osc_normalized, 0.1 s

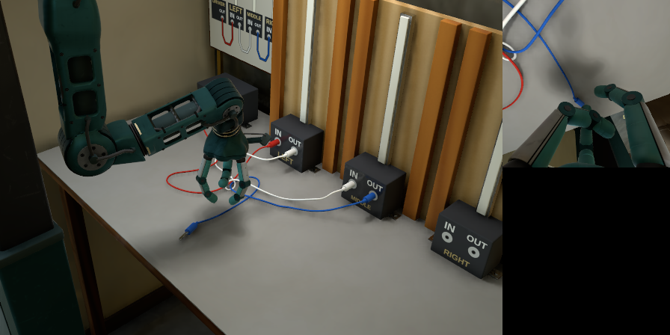R 315 -52 902, -18 -13 -98, -74 -64 22, 35, tips 0 30 106, 20 12 152, -21 12 152. Base. Camera -311 -823 1638, 56 61 -56, 74 -67 1

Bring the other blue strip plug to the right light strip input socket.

[-0.061, 0.033, -0.021, -0.052, 0.087, -0.130, 0.54, 0.000, 0.000, 0.000, 0.000, 0.000, 0.000, 0.000, 0.000, 0.000, 0.000, 0.000, 0.000]
